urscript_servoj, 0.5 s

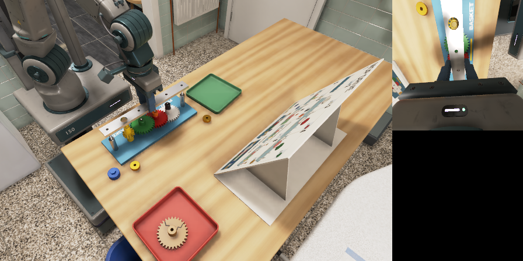R joints -34 7 -21 115 3 59 -75, 447 104 112, 0 1 -100, -100 7 0, 31. Torso joints 420. Base. Camera 885 -177 617, -41 47 -78, 74 68 1
servoj([-0.5919, 0.1193, -0.3619, 2.0014, 0.0596, 1.0232, -1.3014])
rq_move(182)
set_torso([0.420])
set_base([0.000, 0.000, 0.0000])

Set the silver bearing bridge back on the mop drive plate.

servoj([-0.5864, 0.1390, -0.3571, 2.0349, 0.0699, 0.9706, -1.3096])
rq_move(255)
